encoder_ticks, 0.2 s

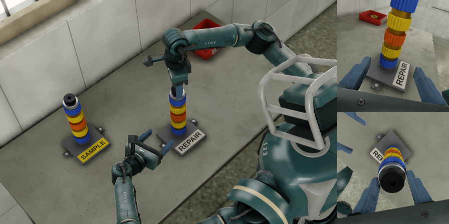R joints 110 8 -82 68 -75 107 -168, 482 -3 253, 0 0 -100, 79 -61 0, 47. L joints 90 62 -104 102 -11 42 -93, 466 117 125, 10 -96 -26, -99 -10 1, 76. Torso joints 242. Base. Camera -141 746 1375, 41 -46 -79, -78 -62 -4
3304,2134,1116,2817,1199,3269,132,47,3067,2751,869,3213,1921,2525,992,76,242,0,0,2048

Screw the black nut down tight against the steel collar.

3304,2134,1115,2817,1199,3268,138,7,3067,2751,869,3213,1921,2525,992,76,242,0,0,2048
